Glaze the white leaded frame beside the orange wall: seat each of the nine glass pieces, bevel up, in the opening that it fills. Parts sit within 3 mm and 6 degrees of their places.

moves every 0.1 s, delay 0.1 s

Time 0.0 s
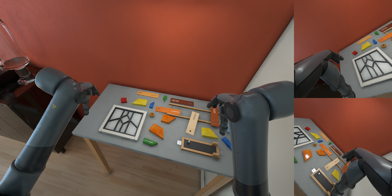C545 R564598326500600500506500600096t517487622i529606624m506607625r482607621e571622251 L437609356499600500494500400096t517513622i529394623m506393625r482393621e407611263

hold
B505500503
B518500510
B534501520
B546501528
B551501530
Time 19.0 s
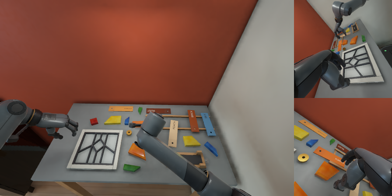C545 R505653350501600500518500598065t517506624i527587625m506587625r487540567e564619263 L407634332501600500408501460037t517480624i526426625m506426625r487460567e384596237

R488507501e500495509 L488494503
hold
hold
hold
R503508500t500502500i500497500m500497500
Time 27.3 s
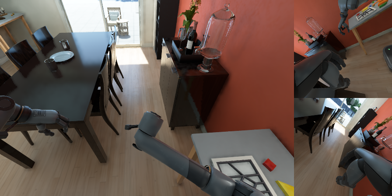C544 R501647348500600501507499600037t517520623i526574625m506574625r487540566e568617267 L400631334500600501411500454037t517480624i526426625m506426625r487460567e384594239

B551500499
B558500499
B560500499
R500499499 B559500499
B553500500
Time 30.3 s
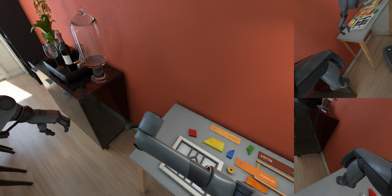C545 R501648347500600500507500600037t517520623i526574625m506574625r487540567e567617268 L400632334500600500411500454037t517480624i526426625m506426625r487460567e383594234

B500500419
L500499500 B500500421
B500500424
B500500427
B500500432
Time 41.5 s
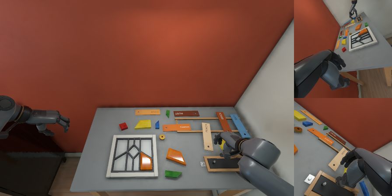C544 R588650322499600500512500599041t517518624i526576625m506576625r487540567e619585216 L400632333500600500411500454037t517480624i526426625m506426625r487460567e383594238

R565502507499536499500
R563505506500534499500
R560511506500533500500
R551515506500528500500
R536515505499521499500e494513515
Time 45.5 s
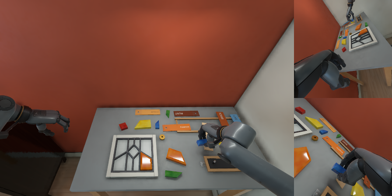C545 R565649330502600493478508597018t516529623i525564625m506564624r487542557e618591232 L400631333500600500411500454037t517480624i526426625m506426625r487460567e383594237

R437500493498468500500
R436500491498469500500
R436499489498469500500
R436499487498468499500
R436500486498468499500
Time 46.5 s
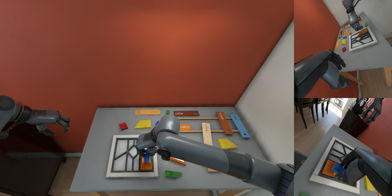C545 R498653315517599497403517517018t516529623i525564625m506564624r487542556e595601272 L400632333500600500411500454037t517480624i526426625m506426625r487460567e383594237

R471511489499486500500
R486506494500493501500
R497502498
R501500500
hold
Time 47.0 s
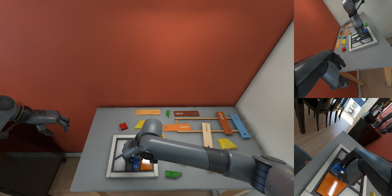C545 R487657311517598500402517498018t516529623i525564625m506564624r487542556e584602279 L400632333500600500411500454037t517480624i526426625m506426625r487460567e384594237

hold
hold
R498503499
R497507499499500500500
R498508499
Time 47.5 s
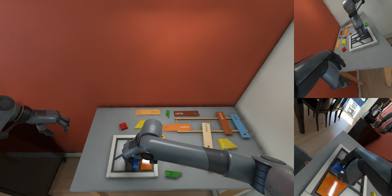C545 R486658311517599499401517499018t516529623i525564625m506564624r487542556e584603279 L400632333500600500411500454037t517480624i526426625m506426625r487460567e383594237

R500508500
R500506500
R500504500
hold
hold
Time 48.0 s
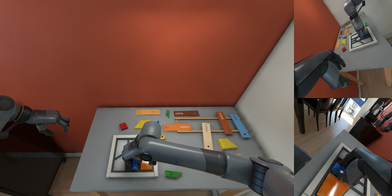C545 R486661311517599499401517499018t516529623i525564625m506564624r487542556e582604278 L400632333500600500411500454037t517480624i526426625m506426625r487460567e383594237

hold
Rt501507498i500496499m500497499
R501499500t500499500i500499500m500499500
Ri500501500m500501500
Rt500499500i500502500m500502500
Rt500498500i500502500m500502500
Rt500497500i500503500m500503500
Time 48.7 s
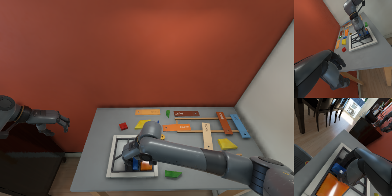C545 R486661311517599499401517499021t516528623i525566625m506566624r487542556e583604278 L400632333500600500411500454037t517480624i526426625m506426625r487460567e384594237

Rt500495500i500503500m500503500
R500499500t500496500i500501500m500501500
R500493500t500490500i501506500m500506500r500499504
R500486501t500484500i501511500m500511500r500499505
R498480507500504501500t500485500i501514500m500514500r500499505
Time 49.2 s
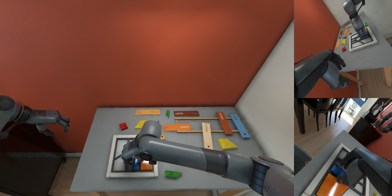C545 R486659311517599499401517499034t516521623i526571625m506571625r487541559e583603279 L400632333500600500411500454037t517480624i526426625m506426625r487460567e383594237

R494477515500510501500t500492500r500499506
R489482528500519502500r500499505
R484490540501526504500m500502500
R481496547502531504500r500500502
R479499552503534504500
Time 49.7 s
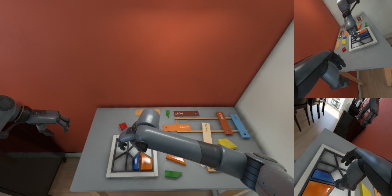C544 R481651326512599495405513530057t516510623i527583625m506583625r487540566e579603281 L400631333500600500411500454037t517480624i526426625m506426625r487460567e383594237

R479500553504535505500
R479501552504535504500
R479506551505535503500
R480512547505532503500
R484514537505525502500
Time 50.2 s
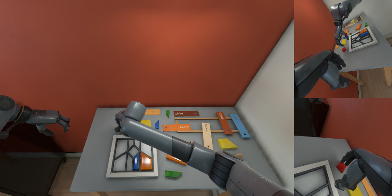C545 R469652354502600496443504582057t516510623i527583625m506584625r487540567e558607283 L400631333500600500411500454037t517480624i526426625m506426625r487460567e383594237

R489512526504518501500
R495508513503510501500
R499503504
hold
hold
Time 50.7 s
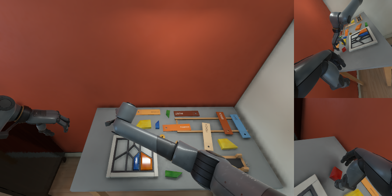C545 R465657363500600500463500593057t516510623i527583625m506584625r487540567e545605284 L400632333500600500411500454037t517480624i526426625m506426625r487460567e384594237

R501508499t500503501i500498500m500498500
R501515499500500499500t500506501i500496500m500495500
R501517499t500505500i500496500
R500515500500500500500t500504500i500495500m500495500
R500510500t500504500i500495500m500495500
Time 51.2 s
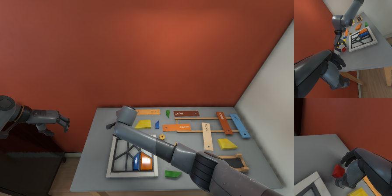C545 R466662363500600500462500593048t517515624i526579625m506579625r487540567e544606283 L400632333500600500411500454037t517480624i526426625m506426625r487460567e384594237

R500504500t500504500i499494500m500495500
R500502499t500504500i499494500m500495500
Rt500504500i499494500m500495500
Rt500504500i499494500m500495500
Rt500500499i500499500m500495500
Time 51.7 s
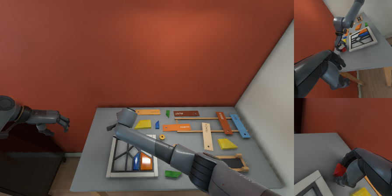C545 R466665363500600500462500593037t517519624i526572625m506572625r487540567e543606282 L400632333500600500411500454037t517480624i526426625m506426625r487460567e383594237

Rt501506499i500497499m500498499r500500499
Rt501512498i500495499m500497499r500500497
Rt501517497i499492498m500495498
Rr500500497
R500498500t501516497i499491498m500493498r500500497
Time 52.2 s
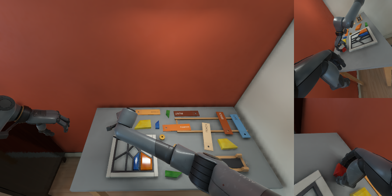C545 R466665363500600500462500593034t516520623i526570625m506571625r487540564e543606282 L400632333500600500411500454037t517480624i526426625m506426625r487460567e383594237

R500493500t502516497r500500497
R501487500500501500500r500500497
R503480496500504500500
R505475490500509500500r500501497e508503498
R508476482500516500500e507507493
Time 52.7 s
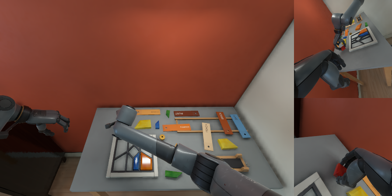C545 R466658362500600500467500594034t516520624i526570625m506571625r487540560e545606282 L400632333500600500411500454037t517480624i526426625m506426625r487460567e384594237

R511479476500522500500
R514484472500527500500r500501498
R515488470500529499500e495512482
R514494469499530499500e497507489
R514499469499530499500e497506491
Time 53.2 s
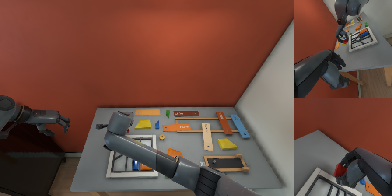C544 R472650350500600501506499600034t516520624i526570625m506571625r487542557e546613275 L400632333500600500411500454037t517480624i526426625m506426625r487460567e383594238

R515503469499529499500e497505493
R515506469500529499500e498503494
R515510470500529499500e498502496
R513514472499527499500e498501497
R510515478499521499500e499501499
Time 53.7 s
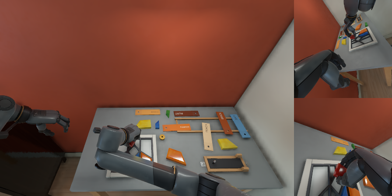C544 R481652331500600500561500579034t516520624i526570625m506571625r487542556e546615271 L400631333500600500411500454037t517480624i526426625m506426625r487460567e383594238

R507513485500514500500e500500500
R504508493500507500500e501499500 L500500500
Re499499501
hold
hold
R500504499500501499500
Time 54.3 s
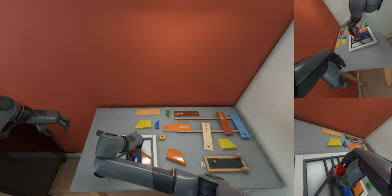C545 R483657326500600500574500567034t516520624i526570625m506571625r487542556e546615271 L400632333500600500411500454037t517480624i526426625m506426625r487460567e383594237

R501509498
R501510499501501500500
R500509500
R500507500
R500505500
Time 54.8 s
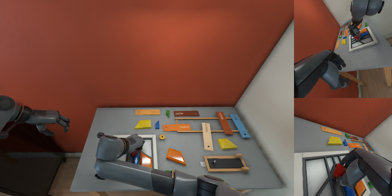C545 R484661326501600501575499566034t516520624i526570625m506571625r487542556e545616270 L400632333500600500411500454037t517480624i526426625m506426625r487460567e383594237

hold
hold
hold
Rt501508499i500496499m500496499
R500499500t500499500i500499500m500499500
Ri500501500m500501500
